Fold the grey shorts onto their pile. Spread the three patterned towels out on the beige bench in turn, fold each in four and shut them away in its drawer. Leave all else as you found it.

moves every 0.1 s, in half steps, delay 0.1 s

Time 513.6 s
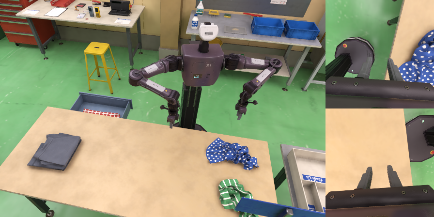C546 R526820511500600495538505593035e458731544 L655818531500600494488494401036e706732581

B518542508
B516536507
B513530506
B510524505
B508518503
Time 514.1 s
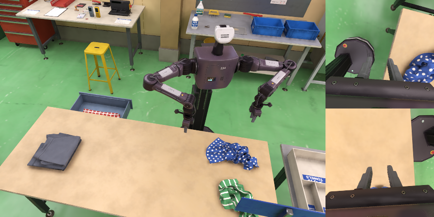C546 R549820502500600495535505594035e482731532 L678818526500600494491494401036e729732577

B505511502
hold
hold
hold
hold
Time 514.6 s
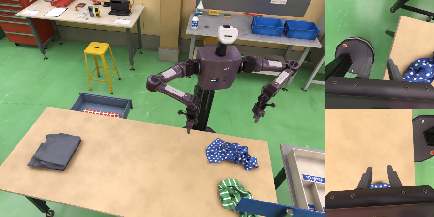C546 R553820500500600495535505594035e488731530 L682818525500600494491494401036e735732576

hold
hold
R536506503500506500500e532492463
R570512506502514500500e561488431
R582516505502516500500e573486426 Le500498496
